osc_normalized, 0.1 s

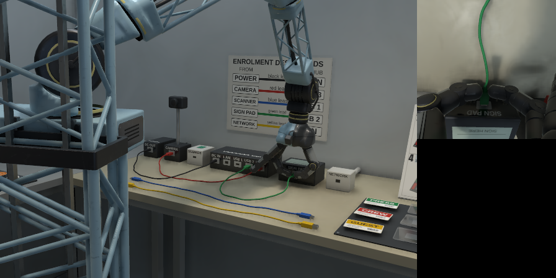R 602 -451 33, 4 5 -100, 28 96 6, 8, tips 0 -19 157, 30 118 163, 0 13 160, -30 122 160. Camera -801 -481 419, 96 21 -19, 21 -98 2

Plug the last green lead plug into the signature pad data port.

[0.012, -0.002, -0.006, 0.000, 0.000, 0.000, 1.00, 0.000, 0.000, 0.000, 0.000, 0.000, 0.000, 0.000, 0.000, 0.000, 0.000, 0.000, 0.000]
